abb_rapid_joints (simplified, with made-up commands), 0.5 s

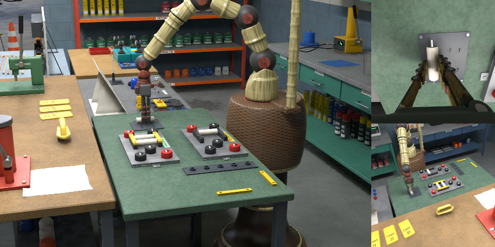R joints 19 22 35 85 0 37 -16, 581 -191 30, 0 0 -100, 5 100 0, 27. Torso joints 248. Base. Camera 1176 2330 832, -29 -91 -31, -95 31 0
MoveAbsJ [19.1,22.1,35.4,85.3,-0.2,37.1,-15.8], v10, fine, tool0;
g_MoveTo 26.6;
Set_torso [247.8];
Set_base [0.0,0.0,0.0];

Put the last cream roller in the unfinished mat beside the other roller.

MoveAbsJ [14.8,11.9,35.5,93.5,-0.3,38.9,-11.5], v200, fine, tool0;
g_MoveTo 18.8;
Set_base [0.1,0.0,0.0];
